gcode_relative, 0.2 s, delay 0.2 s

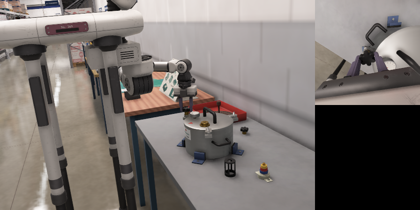R 499 131 181, 0 0 -100, 80 -59 0, 39. Base. Camera -26 -1242 660, 25 92 -29, 95 -29 -9

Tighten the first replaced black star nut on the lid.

G91 G1 X0.8 Y-0.9 Z0.0 A-0.2 B-0.4 C-25.1 S0.0
